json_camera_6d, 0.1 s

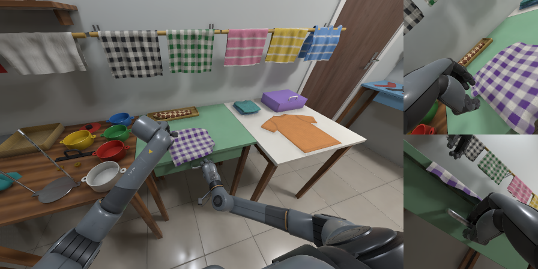R 7 171 747, -25 -6 97, -15 -98 -10, 7, tips 17 33 124, 24 56 125, 6 56 125, -13 40 67. L -174 18 663, -1 61 79, 7 79 -61, 31, tips 17 -23 123, 26 -71 124, 6 -71 124, -13 -40 66. Base. Head -17 40. Camera 1319, 0 -77 -64
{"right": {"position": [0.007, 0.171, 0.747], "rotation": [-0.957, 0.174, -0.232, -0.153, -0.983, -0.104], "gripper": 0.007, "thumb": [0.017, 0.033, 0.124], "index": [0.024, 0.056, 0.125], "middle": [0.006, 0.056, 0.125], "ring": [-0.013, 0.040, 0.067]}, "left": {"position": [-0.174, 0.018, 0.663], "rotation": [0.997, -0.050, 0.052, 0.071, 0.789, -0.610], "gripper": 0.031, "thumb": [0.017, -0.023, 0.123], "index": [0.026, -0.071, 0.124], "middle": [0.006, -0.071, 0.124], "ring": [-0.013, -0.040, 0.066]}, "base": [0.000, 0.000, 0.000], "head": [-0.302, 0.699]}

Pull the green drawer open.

{"right": {"position": [0.007, 0.172, 0.747], "rotation": [-0.957, 0.174, -0.232, -0.154, -0.983, -0.104], "gripper": 0.002, "thumb": [0.017, 0.038, 0.124], "index": [0.024, 0.057, 0.125], "middle": [0.006, 0.056, 0.124], "ring": [-0.013, 0.040, 0.067]}, "left": {"position": [-0.174, 0.018, 0.663], "rotation": [0.997, -0.050, 0.052, 0.071, 0.789, -0.610], "gripper": 0.031, "thumb": [0.017, -0.024, 0.123], "index": [0.025, -0.070, 0.124], "middle": [0.006, -0.070, 0.124], "ring": [-0.013, -0.040, 0.066]}, "base": [0.000, 0.000, 0.000], "head": [-0.302, 0.699]}
